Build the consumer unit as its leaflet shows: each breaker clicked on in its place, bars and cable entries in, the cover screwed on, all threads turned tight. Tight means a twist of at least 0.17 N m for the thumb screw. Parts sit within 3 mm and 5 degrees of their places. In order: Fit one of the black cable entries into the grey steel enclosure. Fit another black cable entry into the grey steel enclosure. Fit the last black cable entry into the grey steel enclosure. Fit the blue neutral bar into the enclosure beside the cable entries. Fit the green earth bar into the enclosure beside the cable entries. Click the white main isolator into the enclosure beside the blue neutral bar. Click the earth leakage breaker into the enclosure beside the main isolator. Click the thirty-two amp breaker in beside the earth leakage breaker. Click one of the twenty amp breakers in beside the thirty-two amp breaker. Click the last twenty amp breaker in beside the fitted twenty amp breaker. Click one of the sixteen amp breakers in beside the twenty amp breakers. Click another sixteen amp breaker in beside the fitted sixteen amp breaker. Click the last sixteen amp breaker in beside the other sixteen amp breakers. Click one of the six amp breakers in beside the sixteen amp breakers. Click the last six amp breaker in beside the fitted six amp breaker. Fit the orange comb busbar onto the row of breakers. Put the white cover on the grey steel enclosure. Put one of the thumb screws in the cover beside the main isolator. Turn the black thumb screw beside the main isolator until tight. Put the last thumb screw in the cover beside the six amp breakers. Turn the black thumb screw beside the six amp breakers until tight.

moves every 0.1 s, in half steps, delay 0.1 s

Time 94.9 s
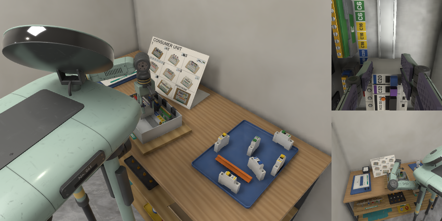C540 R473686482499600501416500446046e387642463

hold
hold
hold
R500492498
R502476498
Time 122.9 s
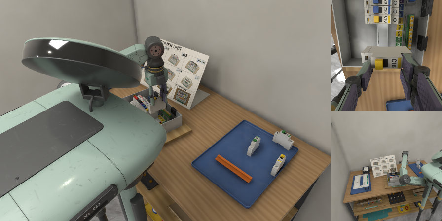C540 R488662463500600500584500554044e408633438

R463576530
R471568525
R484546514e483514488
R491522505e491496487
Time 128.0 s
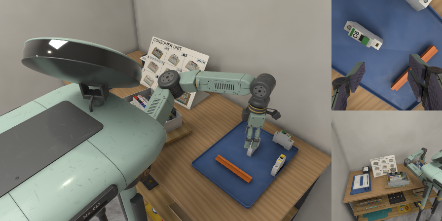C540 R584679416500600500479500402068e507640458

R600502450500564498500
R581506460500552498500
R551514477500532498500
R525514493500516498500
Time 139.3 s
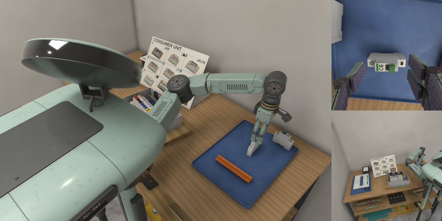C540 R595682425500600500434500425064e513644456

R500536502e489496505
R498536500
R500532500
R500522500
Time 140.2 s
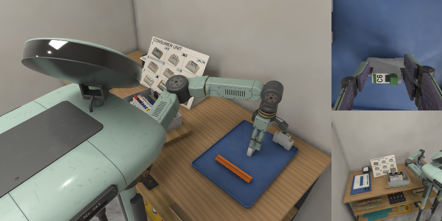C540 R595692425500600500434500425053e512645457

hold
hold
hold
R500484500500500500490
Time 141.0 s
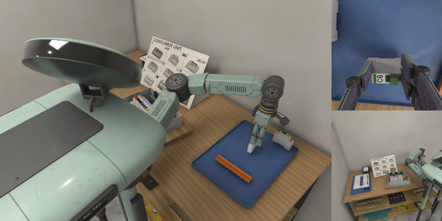C540 R594683426500600500434500425044e511641456

R414436529500506500500
R396462535500508502500
R385484538500510502500
R383494538500510502500
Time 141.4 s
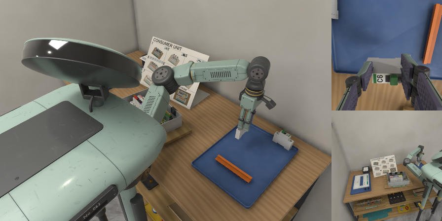C540 R577669431501600500431501428044e496635461

R383496540500508502500e380494517
R383498538500508504500e377492507
R383496538500508502500e377504501
R383496540500508502500e373496487
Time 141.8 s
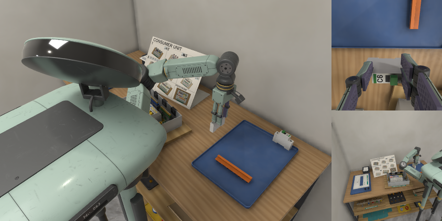C540 R552668440501600500426501433044e470635465

R381496540500508502500e374502479
R381496538500510502500e375500467
R383498538500510502500e376500457
R383496538498508502500e379494443
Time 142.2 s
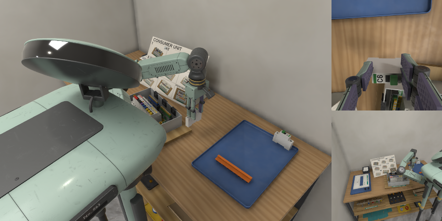C540 R527667448501600501422501438044e442636461

R385496538500508502500e387494432
R383496540500508502500e395502429
R387502538500508502500e406498422
R406528530500506502500e423510433
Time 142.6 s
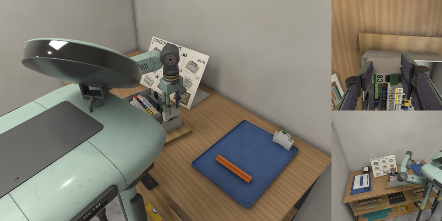C540 R501666456501600500418501443044e416636447

R433554521500504502500e442510444
R466558513e466506464
R490544503500502500500e485508486
R500524500
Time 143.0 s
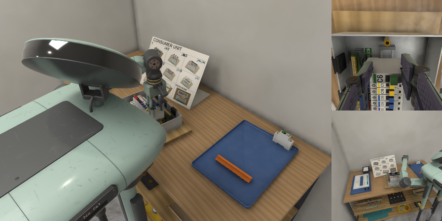C540 R486675461500600499416500446044e403638435

hold
hold
hold
R498510504
R495522506
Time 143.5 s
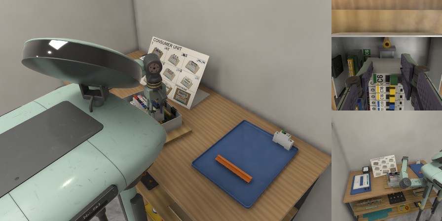C540 R486678461500600500416500446044e402639435

R495526506
R495524506
R498520504
R500518502
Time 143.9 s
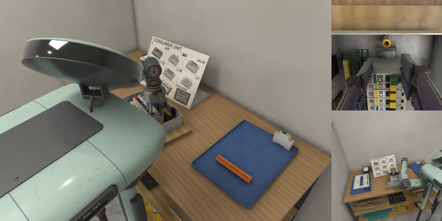C540 R485683463500600500416500446044e401642435

R500522500
R500526500
R500526500
R500524500
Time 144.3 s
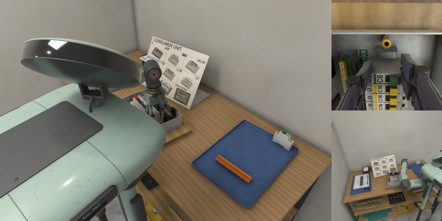C540 R485686463500600500416500446044e401643435

R500512500
R500500500
R500498500
hold
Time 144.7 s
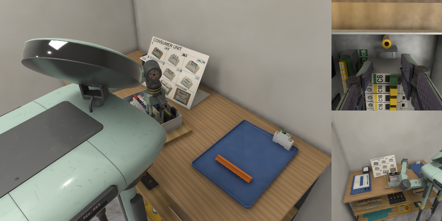C540 R485686463500600500416500446044e401643435

hold
R500498500498500500511
hold
hold
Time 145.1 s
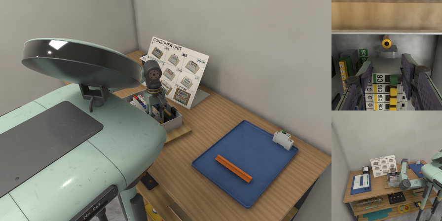C540 R485685463500600500416500446048e401643435

hold
R500492500
R502476500
R519460496500504500513
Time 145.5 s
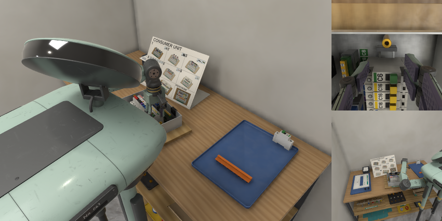C540 R485684463500600500416500446055e401643435

R549448489500514500500
R580456484500524500500
R605480479500532500500e582466561
R615500476500536500500e594472564
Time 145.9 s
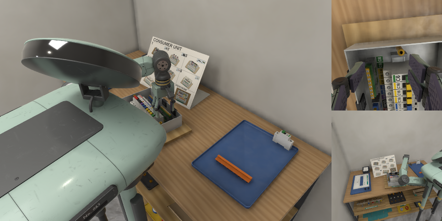C540 R498675460500600500409500458068e410636442

R617504474500536500500
R617504474500536498500
R619506476500536498500
R619506476500536498500
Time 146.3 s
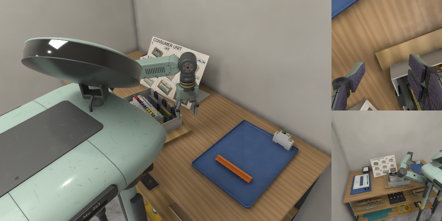C540 R524675455500600499401500484068e432631455

R619506474500536498500
R617504474500536498500
R619504476500538498500
R617506478502536498500e616502504
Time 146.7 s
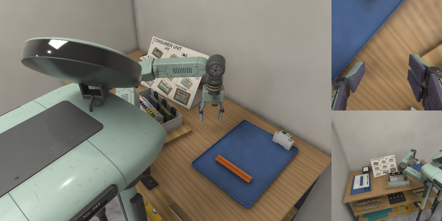C540 R550676449499600499401499511068e459631463

R617506476502536498500e617502494
R617506476500536498500
R621506475500538498500
R619506476500536498500
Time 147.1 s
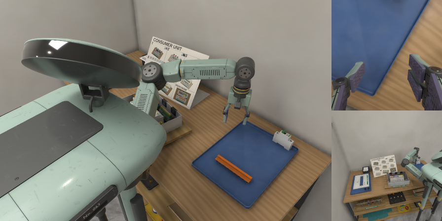C540 R575677444499600499407499538068e486632462

R617506476500536496500
R617506478502536496500
R617506478502536498500
R617506476502536498500
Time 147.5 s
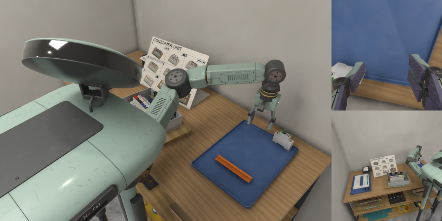C540 R601678438499600499421500562068e511635454

R615506478500534498500
R590510483500526498500
R555518492502518498500
R526516499
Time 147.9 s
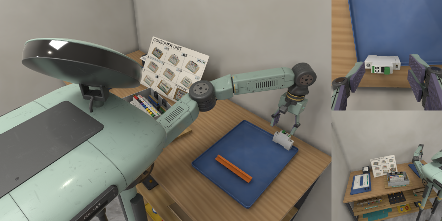C540 R622679433499600499437500578068e534640437

hold
R502504502500500498500
hold
R500500502
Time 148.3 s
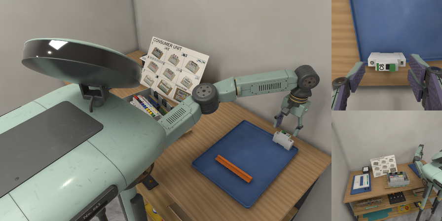C540 R624681433500600500439500579068e537641434

R500506500500500500485
R500518500
R500530502
R502538502
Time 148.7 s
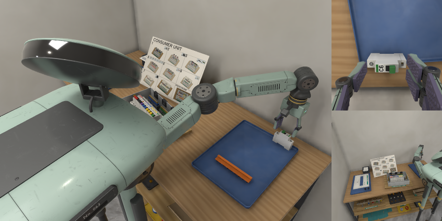C540 R624684433500600500439500579059e536642435

R500538500
R500532500
R500520500
R500508500
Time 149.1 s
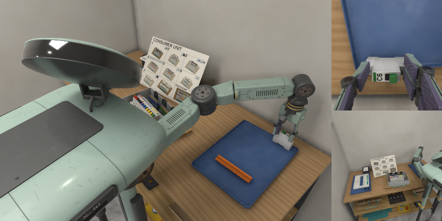C540 R624691433500600500439500579053e536645437

hold
R500500500
R500500500500500500489
hold
R500500500
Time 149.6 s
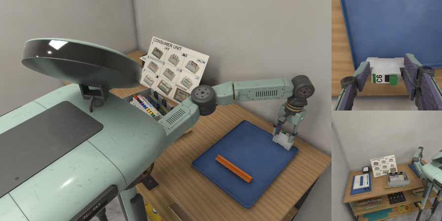C540 R624692433500600500439500579053e535646438

hold
hold
hold
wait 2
R500486500500500500490
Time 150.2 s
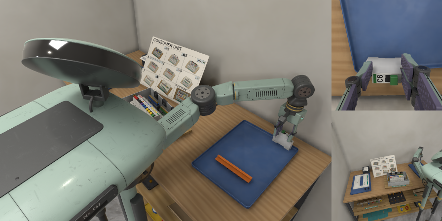C540 R624692433500600500439500579044e535646438

R496466500500500500490
R482434502500500500490
R463414506500498500500
R434422513500482500500
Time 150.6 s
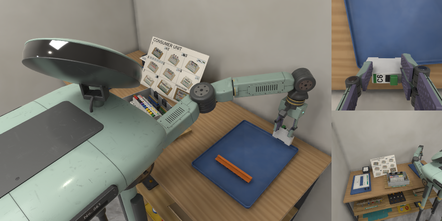C540 R622682434500600500438500579044e535642437

R408444518500464500500
R393470521500460500500
R385486522498462502500
R381494522498464502500e388476555
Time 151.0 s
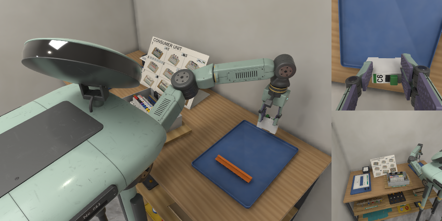C540 R601671438501600501421500562044e518634449

R383494522498464502500
R381494524498462502500
R381494524498462502500
R381494522500462502500
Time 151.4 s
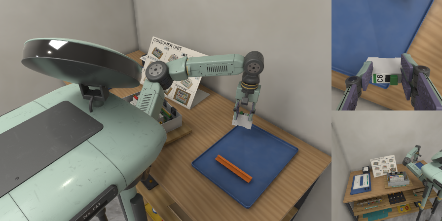C540 R576670442501600500408501538044e492629459

R381494522500462502500
R383494522498464502500
R381494524498464502500
R381494522498462502500e379494481
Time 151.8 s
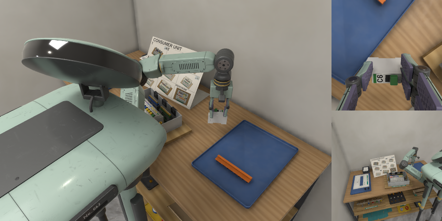C540 R550668447501600501401501511044e466627461

R381494522498462502500e380496471
R383492522498464502500
R383492524500464502500
R385494524500464502500
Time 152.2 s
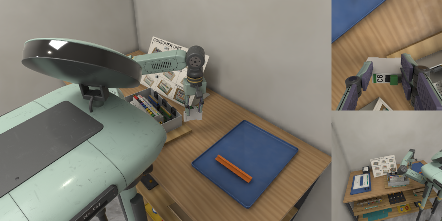C540 R525667452501600500401501484044e439627456

R383494522498462502500
R379494521498462502500e396518437
R385500522500464502500e408518434
R408528518500470500500e423532446
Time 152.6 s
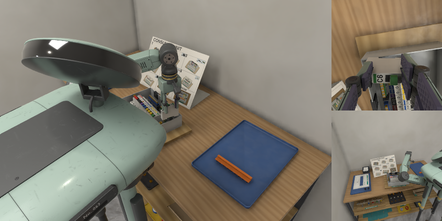C540 R499666457500600500410500457044e417631445

R436554513500480500500e443540464
R467558507500490502500
R490542503
R500522500
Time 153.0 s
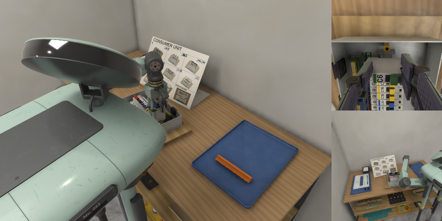C540 R488676459500600500416500446044e404638436

R500506500
hold
hold
R500502500
R500506500
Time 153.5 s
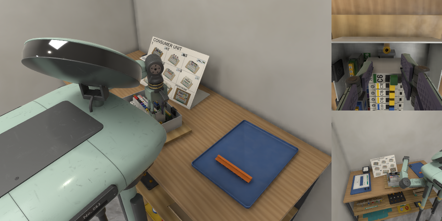C540 R488678459500600500416500446044e403639436

R500508500
R500508500
R500514500
R500518500
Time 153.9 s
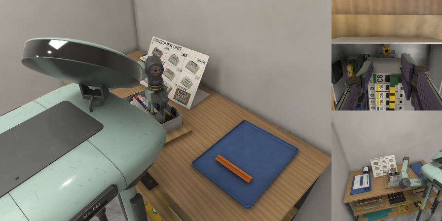C540 R488680459500600500416500446044e403640436

R500512500
hold
hold
R500510500
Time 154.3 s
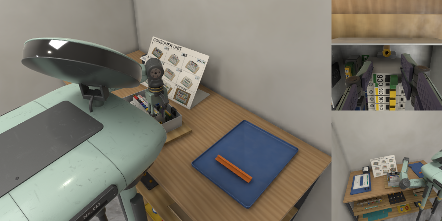C540 R488682459500600500416500446044e403642437

R500518500
R500518500
R500514500
R500518500
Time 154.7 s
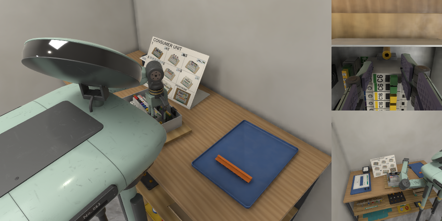C540 R488685459500600500416500446044e402643437

R500524500
R500526500
R500524502
R500512502
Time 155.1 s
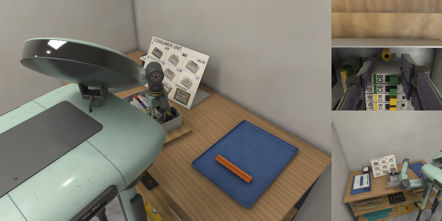C540 R488686459500600501416500446044e402644437

R500500500
R500498500
R500496500
hold
hold
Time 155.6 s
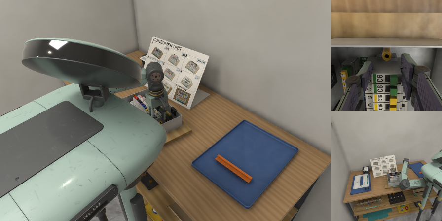C540 R488686459500600501416500446044e402644437

R500500500500500500500
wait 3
R500500500500500500511
hold
hold
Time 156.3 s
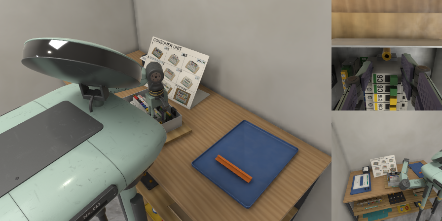C540 R488686459500600501416500446048e402644437

hold
R500494500
R500478500498500500500
R509462493498498500500
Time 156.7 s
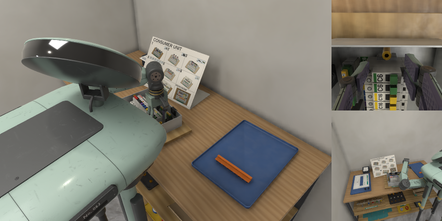C540 R488685459500600501416500446055e402643437

R533452475
R559458458500496500485
R578484444500494500500
R591506435500494500500e572464546
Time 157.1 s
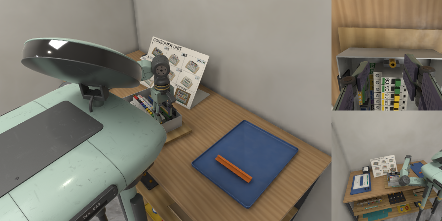C540 R497676453500600500417500444051e408636439

R596516432498494500500e584480557
R596516430498494498500e598494565
R596516432500494498500e609504568
R594516433500494498500e618510563
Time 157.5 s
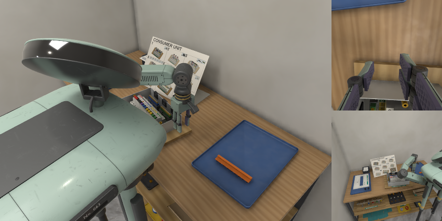C540 R517679438500600500420500440040e426630451

R596516432498494498500e631518556
R596516432498494500500e631508540
R594514433500494498500e632510526
R592514433500494498500e631510514
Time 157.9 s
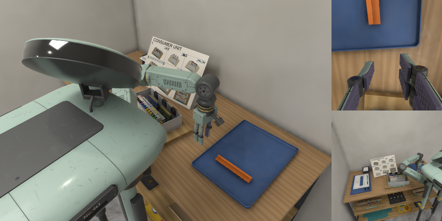C540 R538682423499600500423499437040e454632462

R594516433498494498500e634518506
R593516435e629520496
R589520437500496498500e617508482
R570524451500494498500
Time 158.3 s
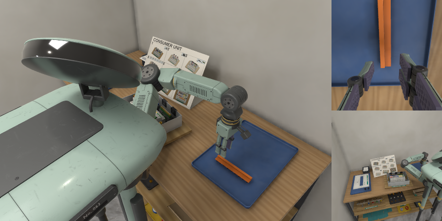C540 R558685408499600500425500434040e484634464

R541530470
R517528490
R504516500
hold
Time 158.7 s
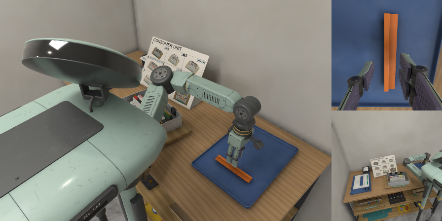C540 R566691402500600500427500432040e497635460

hold
hold
R500510500500500500478
R500522500
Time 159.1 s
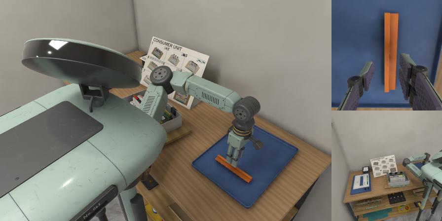C540 R566691403500600500427500432040e496635461

R500536500
R502544500
R500538500
R500524498
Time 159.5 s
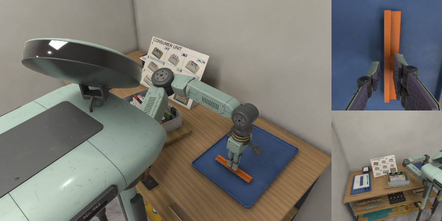C540 R566699403500600500427500432018e497638462

R500512500
hold
hold
R500500500500500500491
hold
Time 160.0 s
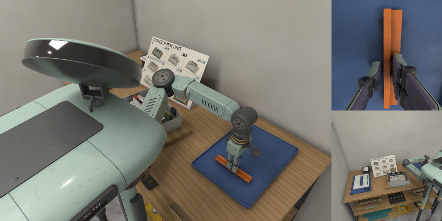C540 R566702403500600500427500432018e497640462

hold
hold
R500500500500500500497
hold
